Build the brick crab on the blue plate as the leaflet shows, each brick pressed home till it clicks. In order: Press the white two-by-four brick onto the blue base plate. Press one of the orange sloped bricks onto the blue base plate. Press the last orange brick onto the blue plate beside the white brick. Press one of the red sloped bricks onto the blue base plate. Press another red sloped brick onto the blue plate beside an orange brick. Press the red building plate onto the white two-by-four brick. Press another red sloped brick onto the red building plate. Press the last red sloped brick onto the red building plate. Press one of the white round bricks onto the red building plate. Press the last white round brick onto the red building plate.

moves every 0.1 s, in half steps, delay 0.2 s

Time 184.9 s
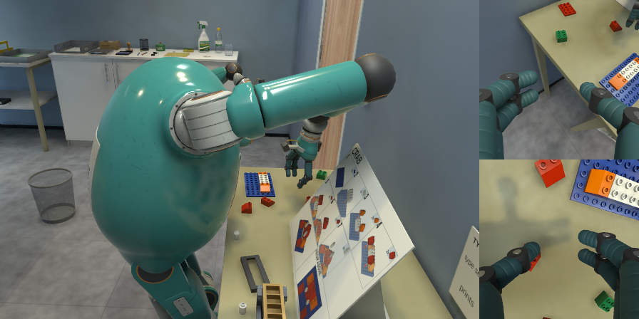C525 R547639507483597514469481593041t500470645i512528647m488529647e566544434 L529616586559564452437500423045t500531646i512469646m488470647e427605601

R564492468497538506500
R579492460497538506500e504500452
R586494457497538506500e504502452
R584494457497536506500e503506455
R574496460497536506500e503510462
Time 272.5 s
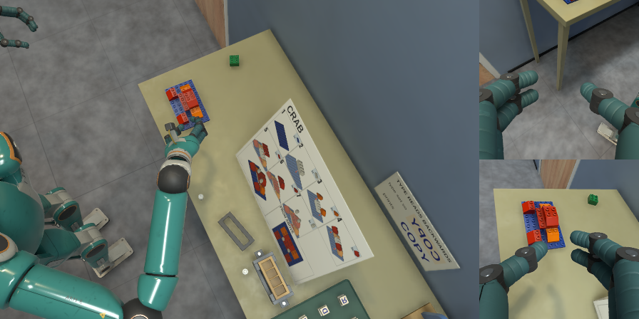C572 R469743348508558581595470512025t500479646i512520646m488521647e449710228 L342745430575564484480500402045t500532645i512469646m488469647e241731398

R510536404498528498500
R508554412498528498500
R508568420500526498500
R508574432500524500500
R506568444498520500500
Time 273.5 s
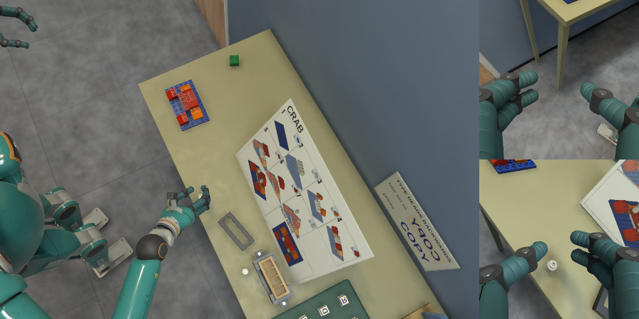C572 R473766313537558572592468479025t500479646i512520646m488521647e429715202 L342745430575564485480500402045t500532645i512469646m488469647e241731398

hold
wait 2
R502526500
R504548500
R502548498
R500536500
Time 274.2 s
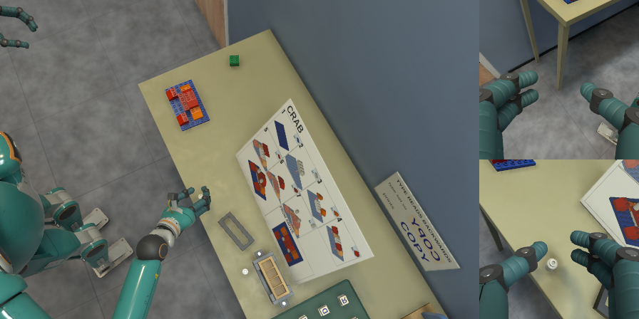C572 R473770313537559572592468479025t500479646i512520646m488521647e428719203 L342745430575564485480500402045t500532645i512469646m488469647e241731398

R498526500
R500516500
R500508500
hold
R500500500
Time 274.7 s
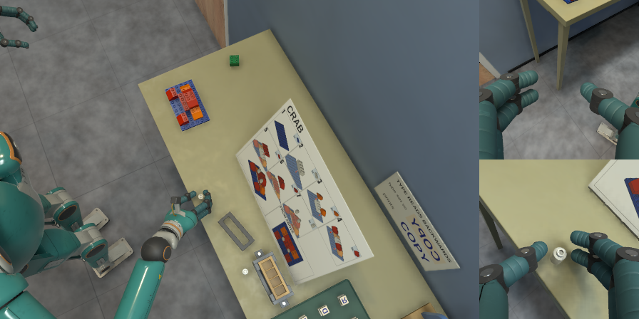C572 R473777313537559572592468479025t500479646i512520646m488521647e426723204 L342745430575564485480500402045t500532645i512469646m488469647e241731398

hold
Rt500504500i500497501m500496500
Rt500504499i500498500m500496499
R502500498t500511496i500493498m500491497
Rt500505500i500495500m500494500
hold
Rt500495502i500497501m500503501
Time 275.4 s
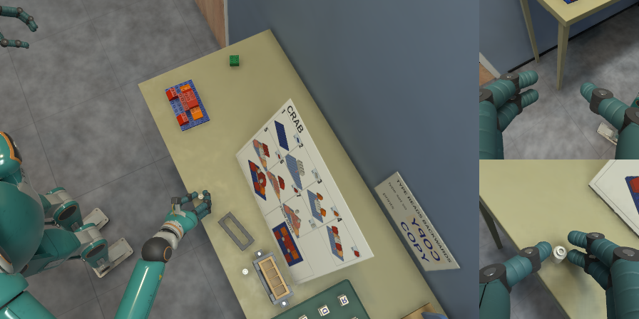C572 R473778313537559572592468479011t500486644i512515646m488514646e426723204 L342745430575564485480500402045t500532645i512469646m488469647e241731398

Rt500505498i500496498m500496498
Rt500515493i500489495m500488495
R500498500t500524488i500483492m500480492
R500492500t500519491i500487495
R498482502t500514494i500494498
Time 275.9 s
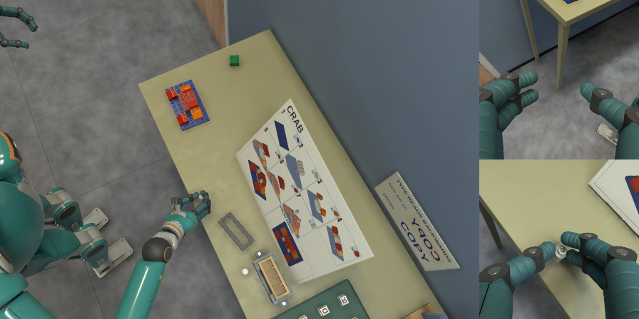C572 R473778313537559572592468479002t500491643i512505642m488515647e426723204 L342746430575564484480500402045t500532645i512469646m488469647e241731398

R498464508t500509496i500500501m500482493
R496448518498498500500t500507498i500502501m500484494
R492434540498498498500t500505498i500503501m500486494
R488430562t500503499i500504502m500488495e536502536
R484440582500500498500t500502499i500505502m500490496e542526558
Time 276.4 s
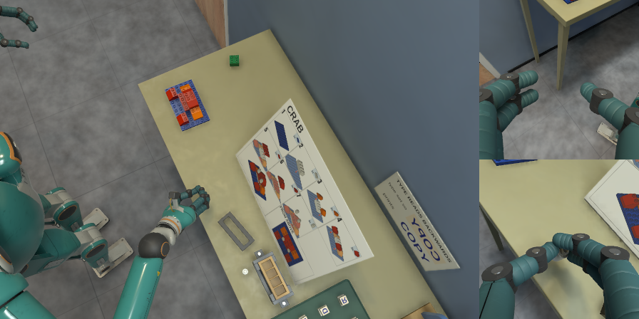C572 R472767317537559572592467480001t500491644i512502642m488515647e430719205 L342745430575564485480500402045t500532645i512469646m488469647e241731398

R482456594498500496500t500501500i500505502m500491497e544546580
R480470602498500496500e540560598
R478484608498500496500t500504499i500501501m500490497e534562610
R478492610e528558618
R476494612500500496500e520548620
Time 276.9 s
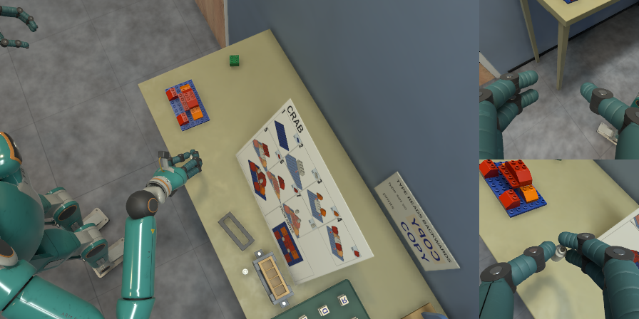C572 R467756343538559571591464480006t500488645i512508645m488513647e440731228 L343746430575565485480500402045t500532645i512469646m488469647e241731398

R476496612498500496500m500493497e514538622
R476490610498500496500t500504499i500501501m500494498e508524620
R478494600498500496500t500503499i500502501
R482500590t500502499m500495498
R486516566t500501499i500503500
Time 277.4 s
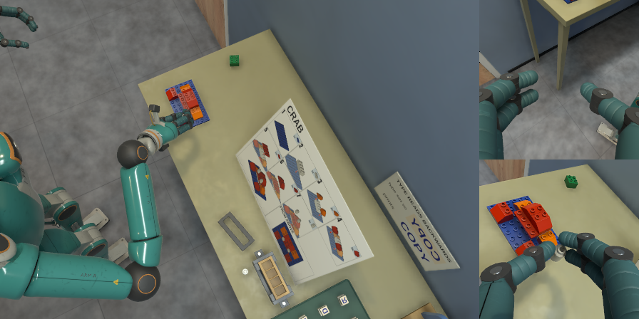C572 R461754372541559570590461481007t500487646i512508646m488513647e443740260 L342745430575565485480500402045t500532645i512469646m488469647e241731398

R490528542500500498500m500496499
R496534520
R498530508t500505499i500499500m500495499
R500518500t500508497i500496499m500493497
Rm500492497
